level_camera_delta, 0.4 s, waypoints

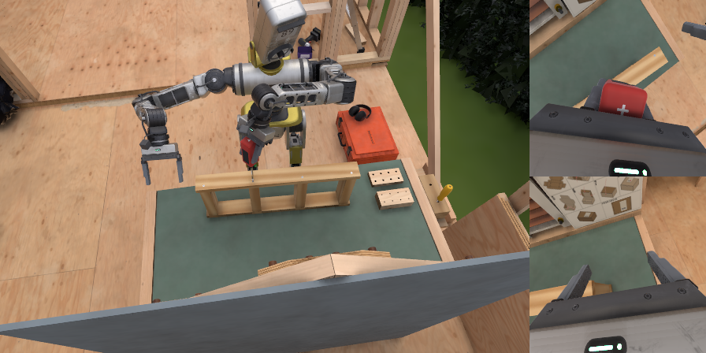R -379 975 590, 5 69 -72, -100 0 -7, 100. L -87 893 628, -28 91 -32, -74 1 68, 42. Base. Camera 1317, -3 85 52, 100 4 0

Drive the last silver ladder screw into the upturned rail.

R499501497500500500500 L498523497503501498479 B500500500
